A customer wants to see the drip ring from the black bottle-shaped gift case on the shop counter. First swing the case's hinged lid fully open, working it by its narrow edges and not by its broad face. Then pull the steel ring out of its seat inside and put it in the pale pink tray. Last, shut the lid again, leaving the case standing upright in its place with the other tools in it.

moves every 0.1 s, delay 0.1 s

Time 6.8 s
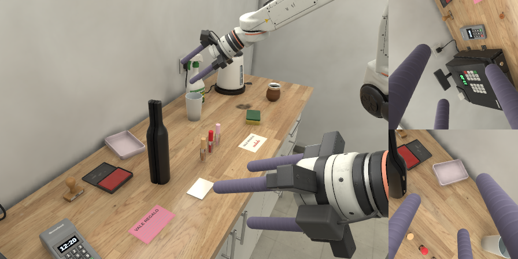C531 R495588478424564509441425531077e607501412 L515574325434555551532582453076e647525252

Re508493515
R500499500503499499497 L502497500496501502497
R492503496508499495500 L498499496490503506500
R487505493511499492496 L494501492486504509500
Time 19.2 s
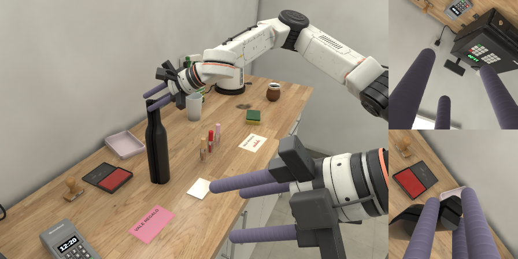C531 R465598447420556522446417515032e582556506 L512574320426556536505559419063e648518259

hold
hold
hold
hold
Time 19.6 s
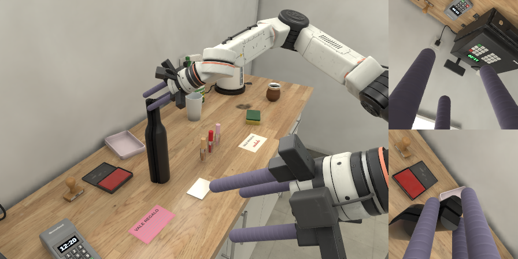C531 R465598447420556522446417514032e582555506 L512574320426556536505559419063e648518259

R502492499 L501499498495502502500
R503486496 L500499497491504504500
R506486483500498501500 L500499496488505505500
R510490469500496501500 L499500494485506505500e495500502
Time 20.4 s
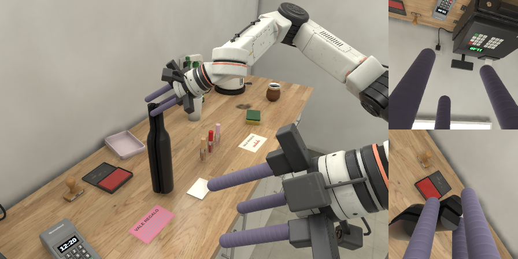C531 R470593427419556515445417510032e578549500 L510574317424558528485527405063e648517261

R514498454500494500500 L499499496484507505500
R514498454500494501500e485491477 L499499496484507505500
R513498454500494501500e484493476 L499499495484507505500
R513498454500494500500e485492474 L499499495483507505500
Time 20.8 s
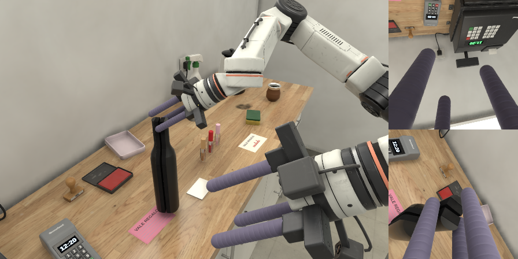C531 R476594407417556508445417505032e573544491 L509575315422558522473500404063e647515262

R513498454500494500500e486491473 L498500495483507505500
R513498454500494500500e486493472 L499500495484508504500
R513497455500494500500 L499498496484508504500
R513498455500494500500 L499499495483507504500
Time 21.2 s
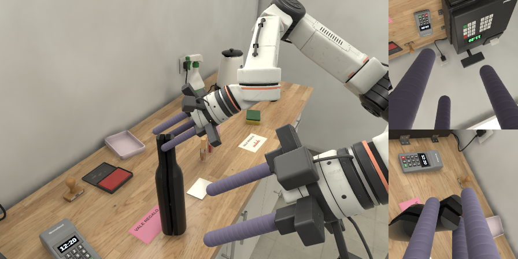C531 R481593386417556501444417501032e567540479 L507575313420558516463474411063e646514264

R513499457500494501500 L499499496483507503500
R512501461500495501500 L499499497483507503500
R508508475500497500500 L499499496483507503500
R504512489500498500500 L499499496483507502500
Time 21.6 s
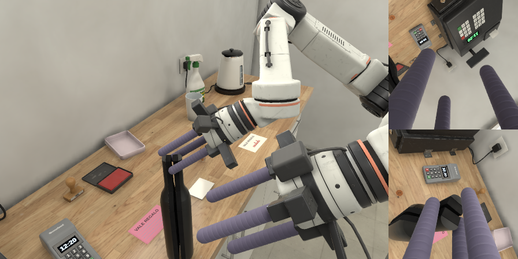C531 R486595368417556494444417496032e562538466 L506575311419558510455450426063e646513266

R502511497 L498499497483507502500e493501501
R502508501 L498499498483508502500
R502505502 L499499496483508502500
R501506502 L499500495483507501500
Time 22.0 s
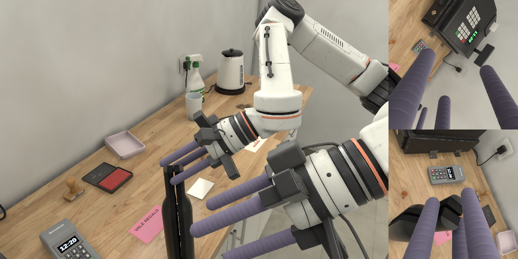C531 R486598366417555493445417496032e561539464 L505575309419558504449432448063e644512267

R500507502 L498500496482507501500
L497500496482507501500
L497500496483507501500
R499507502 L497499496484507501500e495500503
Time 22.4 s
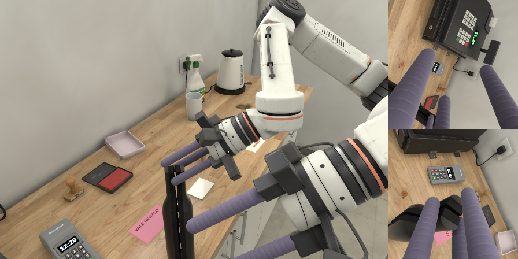C531 R487598366417555493445416495032e561539463 L504575306418557497445419478063e643510271

L498499497486506500500e495501503
L499499498489504500500
L499499499494502501500
hold
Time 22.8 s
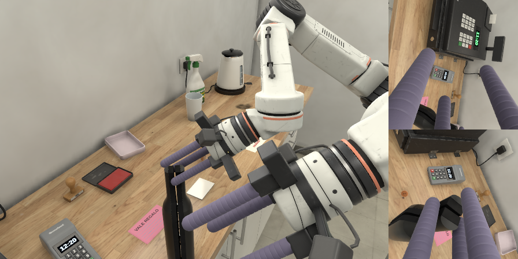C531 R487598366417555493445417495032e561539463 L503575305417556493444417495063e642510272

L500499500500500500500
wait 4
L500500501
hold
hold
L500499500
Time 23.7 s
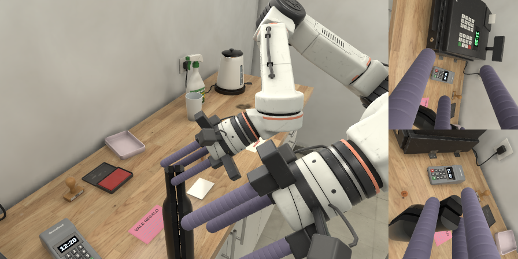C531 R487598366417555493445417495032e561539463 L503575305417556493444417496063e642510272

hold
hold
hold
hold
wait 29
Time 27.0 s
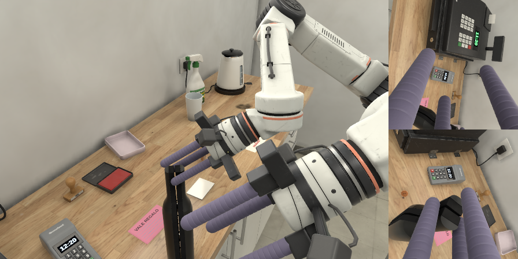C531 R487598366417555493445417495032e561539463 L503575305417556493444417495063e642510272

hold
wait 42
Re496508502
Re492515504
Re490521506
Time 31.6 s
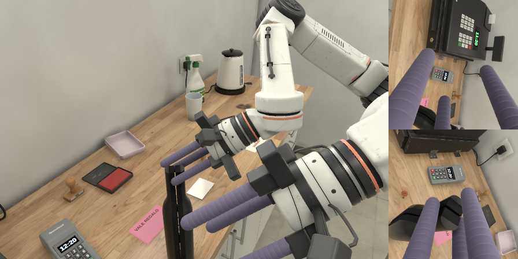C531 R487598366417555493445417495032e560540463 L503575305417556493444417495063e642510272

Re490524506 L500500501
Re490525505
Re490525505
Re491524504
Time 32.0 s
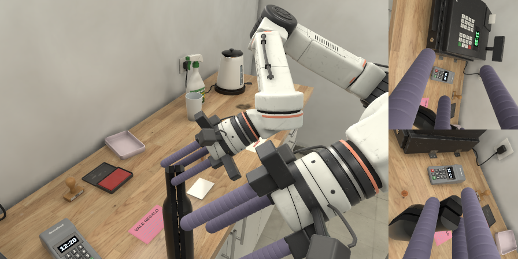C531 R487598366417555493445417495032e557548466 L503575305417556493444417495063e642510272

Re491526503
Re492525503
Re493524502
Re493525502
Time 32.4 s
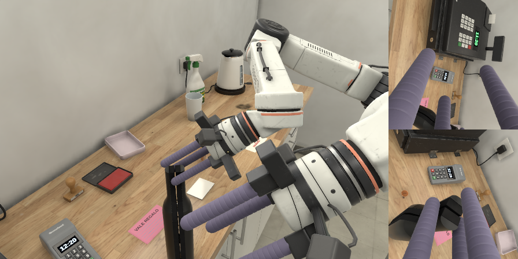C531 R487598366417555493445417496032e553559468 L503575305417556493444417495063e642510272

hold
Re497511501
hold
hold
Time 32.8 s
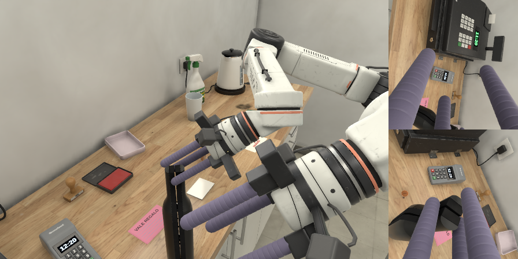C531 R487598366417555493445417496032e552563468 L503575305417556493444417495063e642510272

hold
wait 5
R500500500500500500500
hold
hold
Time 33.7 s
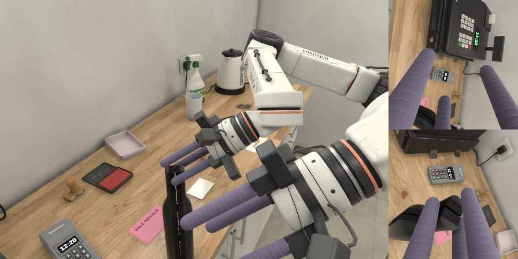C531 R487598366417555493445417495032e552563468 L502575305417556493444417495063e642510272

hold
hold
R501499500
R501499500
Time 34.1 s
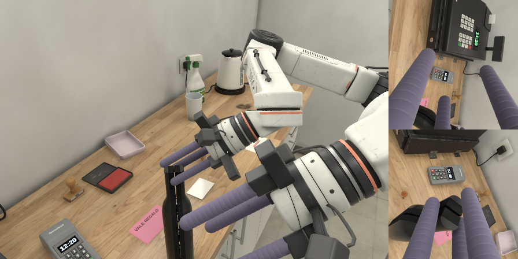C531 R487598366417555493445417495032e552562468 L502575305417556493444417495063e642510272

hold
hold
R501499501500500500517
hold
hold
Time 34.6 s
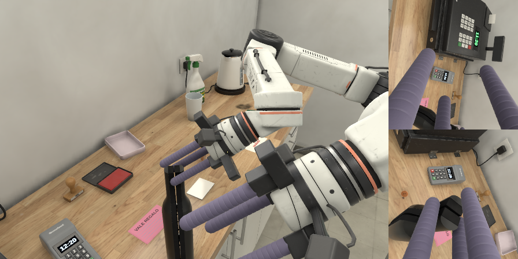C531 R486598366417555493445417495032e552562468 L502575305417556493444417495063e642510272

hold
R502499500
hold
R503498500
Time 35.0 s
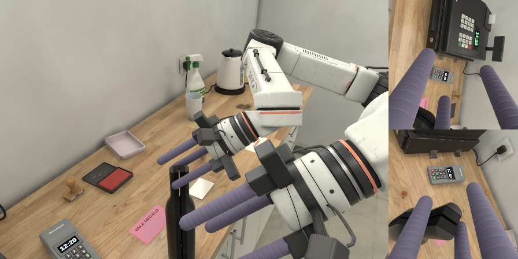C531 R487598366417555493445417495049e552562468 L502575305417556493444417495063e642510272

R509497502
R517495504499500499500
R524489504
R527485501500502500494
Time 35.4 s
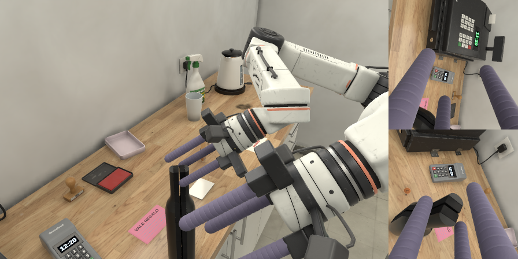C531 R491597367417556493444417496049e553561469 L502575305417556493444417495063e642510272

R522495496498505501500
R514509491496509502489
R507521488495512503500
R503528486494514504492e487507463
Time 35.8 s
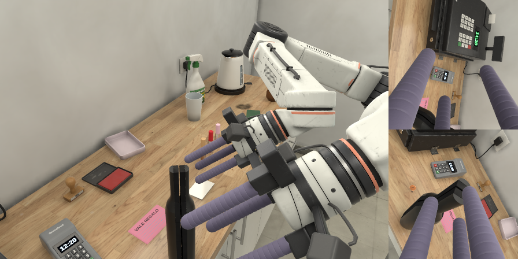C531 R500597365416554499446416505036e553557465 L503575305417556493444417496063e642510272

R502530486493515504500
R504530486493515504492 L501499503
R504528486493515504500 L500500514
R504528486493514504492 L499502526
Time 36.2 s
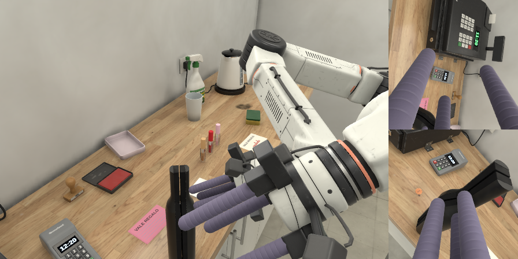C531 R500611358414549513455415526020e548559448 L502575306417556493444417495063e641510272

R504529487493514504500 L496504537
R503529487493515504495 L494505544e478495529
R503530487493515504500 L494505546e477497530
R504528487493513504491 L494506545e478497531
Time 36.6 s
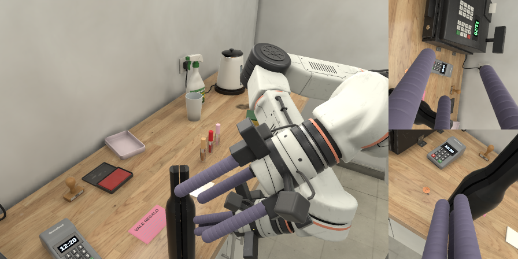C531 R501624351416546527468416544009e547564429 L499577323417556493444417495063e635506283

R504523488494511503500 L495505545e478498533
R504517492496508502500 L495505545e479499533
R503508497498504501500 L495505546e479501533
L495505546e480503533
